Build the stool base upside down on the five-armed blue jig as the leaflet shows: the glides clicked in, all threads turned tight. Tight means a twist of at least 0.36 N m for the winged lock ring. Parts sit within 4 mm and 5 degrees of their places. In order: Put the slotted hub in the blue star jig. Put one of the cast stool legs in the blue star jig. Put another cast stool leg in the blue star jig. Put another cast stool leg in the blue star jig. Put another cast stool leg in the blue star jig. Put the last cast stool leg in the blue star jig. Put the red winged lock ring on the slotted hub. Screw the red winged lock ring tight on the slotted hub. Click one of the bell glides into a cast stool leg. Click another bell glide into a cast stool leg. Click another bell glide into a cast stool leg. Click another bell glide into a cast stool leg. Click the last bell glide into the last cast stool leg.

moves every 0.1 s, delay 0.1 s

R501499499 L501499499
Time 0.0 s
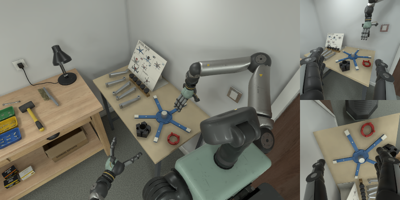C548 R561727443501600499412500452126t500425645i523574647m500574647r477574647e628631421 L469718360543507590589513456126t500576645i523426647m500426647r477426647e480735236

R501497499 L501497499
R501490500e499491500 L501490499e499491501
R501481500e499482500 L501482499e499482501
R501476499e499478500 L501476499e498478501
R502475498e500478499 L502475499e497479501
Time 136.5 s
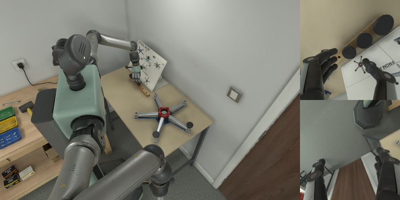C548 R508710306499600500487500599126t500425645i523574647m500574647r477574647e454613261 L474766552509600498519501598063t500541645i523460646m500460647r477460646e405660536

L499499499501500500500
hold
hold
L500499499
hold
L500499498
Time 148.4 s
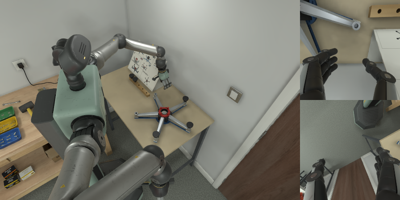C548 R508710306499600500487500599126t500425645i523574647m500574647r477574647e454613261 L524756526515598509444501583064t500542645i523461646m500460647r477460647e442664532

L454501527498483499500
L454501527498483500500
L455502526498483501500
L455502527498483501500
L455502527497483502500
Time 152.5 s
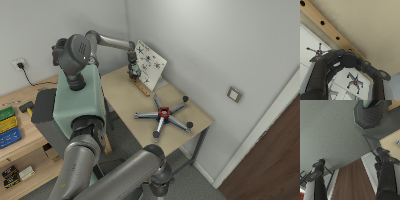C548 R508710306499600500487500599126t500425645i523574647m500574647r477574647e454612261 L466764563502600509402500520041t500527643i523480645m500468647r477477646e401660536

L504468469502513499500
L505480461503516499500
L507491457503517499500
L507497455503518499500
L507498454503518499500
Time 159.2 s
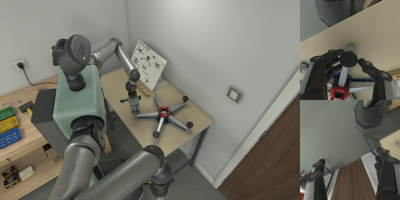C548 R508710305499600500487500599126t500425645i523574647m500574647r477574647e454612261 L474767467507600497485504599049t500531643i523475645m500463647r477472646e440672532

L497473515501495500500t500510502m500493500r500488501
L496472528502491500500t500508501m500496499
L495481541503488499500i500497500m500499500
L494492548504486498500i500499500m500501500
L494498551504484498500m500502500
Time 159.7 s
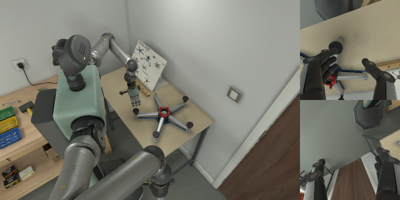C548 R508710305499600500487500599126t500425645i523574647m500574647r477574647e454613261 L472756484508600502468500595065t500541645i523460646m500458647r477461647e423664536

L494499552504484498500m500502500
L494499551503484498500
L494499551503484497500
L494500551502484497500
L493500551502483498500
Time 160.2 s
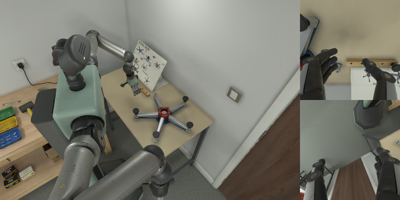C548 R508710305499600500487500599126t500425645i523574647m500574647r477574647e454613261 L469756513511599510441498580063t500541645i523460646m500459647r477461647e401660536

L492500551501483499500
L492501551500483499500
L492502551499483499500e484500496
L491502551499483499500
L489502550498483500500
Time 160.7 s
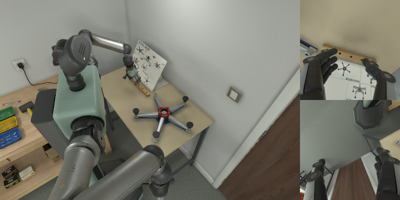C548 R508710306499600500487500599126t500425645i523574647m500574647r477574647e454613262 L465757541508599513418499557063t500541645i523460646m500459647r477461647e391658534

L489502550498482500500
L490503550498482500500
L490504548497483501500
L489507545497484502500
L491511538498486501500
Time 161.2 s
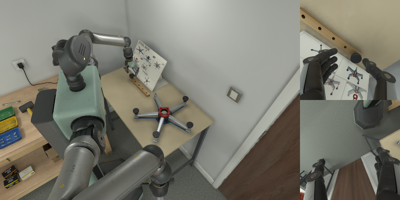C548 R508710306499600500487500599126t500425645i523574647m500574647r477574647e454613262 L459760568503600509404500528063t500541645i523460646m500459647r477461647e395659535

L494513524500491500500
L496513510500496500500
L498507502
L499502499
L500499499501500500500
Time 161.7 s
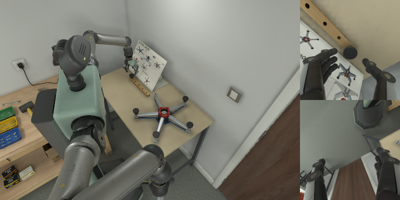C548 R508710306499600500487500599126t500425645i523574647m500574647r477574647e453613262 L457765575502600508402500519063t500541645i523460646m500459647r477461647e399661536

L500499499
hold
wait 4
L499498498
hold
hold
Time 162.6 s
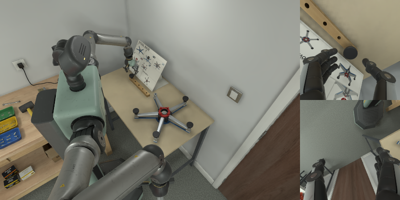C548 R508710306499600500487500599126t500425645i523574647m500574647r477574647e453613262 L457765575502600509402500519063t500541645i523460646m500459647r477461647e399661536

L499500499
L498505499
L497511499
L497516499
L497518500t500498500i500502500m500502500r500502500
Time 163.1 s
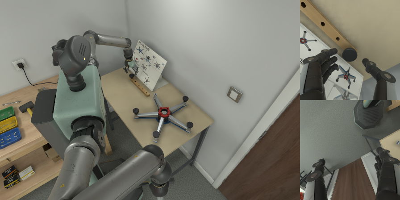C548 R508710306499600500487500599126t500425645i523574647m500574647r477574647e453613262 L456770575502600509402500519063t500541645i523460646m500459647r477461647e401661536

L498515500t500495500i500505500m500505500r500505500
L499511499t500491500i500509500m500508500r500509500
L499505499t500489500i500511500m500511500r500511500
Lt500488500i500512500m500512500r500512500
Lt500488500i500512500m500512500r500512500
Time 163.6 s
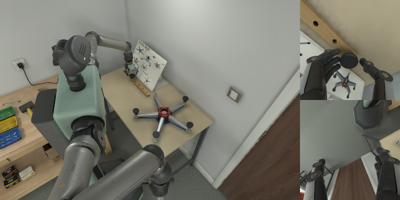C548 R508710306499600500487500599126t500425645i523574647m500574647r477574647e453613262 L456775575502600509402500519044t500531645i523471647m500469647r477472647e402663536

Lt500499500i500504500m500501500r500504500
Lt500489497i500502499m500508498r500503499
Lt500477491i500507497m500515495r500509496
L500499500t500468486i500512495m500520493r500514494
Lm500521494r500515495
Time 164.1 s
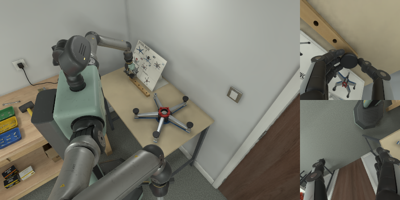C548 R508710306499600500487500599126t500425645i523574647m500574647r477574647e453613262 L456775576502600509402500519040t500527644i523482644m500468647r477475646e403663536

Lt500475491i500506499m500523494
L500499499t500480494i500503500m500521495r500514496
hold
hold
L500491500
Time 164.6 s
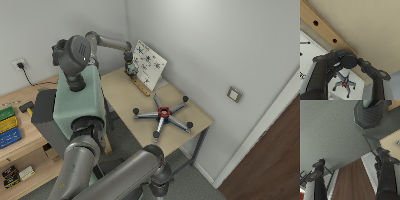C548 R508710306499600500487500599126t500425645i523574647m500574647r477574647e453613262 L456775576502600509402500519040t500527644i523483644m500469647r477475646e403663536

L500481500
L500469499t500477492
L502460495501501500500t500474490i500504499m500522494r500515496
L511461484502505499500t500471488i500506498m500524493r500517495
L522469473503509498500t500470487i500507498m500525493r500518495
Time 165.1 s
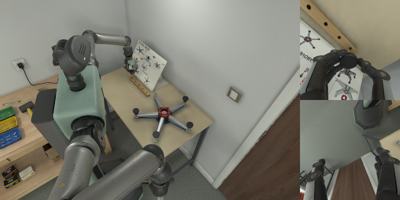C548 R508710306499600500487500599126t500425645i523574647m500574647r477574647e453613262 L459759573503599510403501522040t500527644i523483644m500469647r477476646e397659535

L530481465504512498500
L535491461504513497500
L536496459504513498500
L536497459503514498500
L536497460502514499500
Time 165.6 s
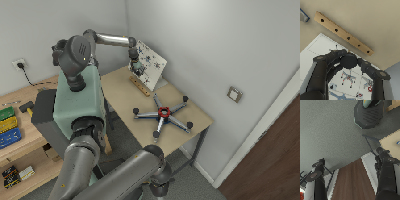C548 R508710306499600500487500599126t500425645i523574647m500574647r477574647e454613262 L478754552510598515411502545040t500527644i523483644m500469647r477476647e402660536

L535498460501514500500
L536500459499514501500
L536501460497514502500e543507500
L536502461496514503500e545505498
L535502462496514503500e547506495
